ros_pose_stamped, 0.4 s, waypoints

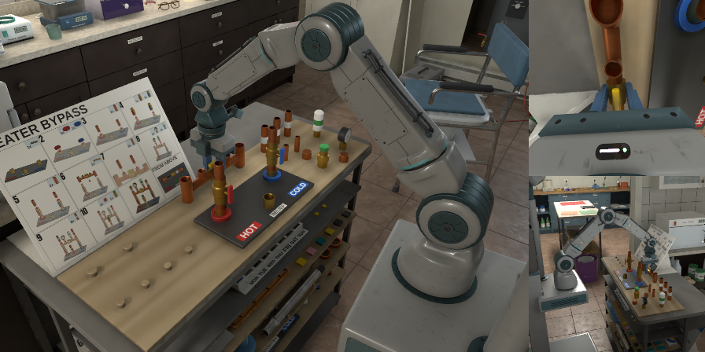R 633 -40 44, 0 -1 -100, -99 10 0, 31. Base. Camera 55 705 696, 41 -71 -58, -86 -51 2
pose: {position: {x: 0.6330, y: -0.0401, z: 0.0435}, orientation: {x: 0.670, y: -0.742, z: 0.003, w: 0.001}}
gripper: {position: 0.0306}
base: {forward: 0.0000, left: 0.0000, turn_left: 0.000}

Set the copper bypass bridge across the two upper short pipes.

pose: {position: {x: 0.5773, y: -0.0333, z: 0.1930}, orientation: {x: 0.670, y: -0.742, z: 0.004, w: 0.000}}
gripper: {position: 0.0205}
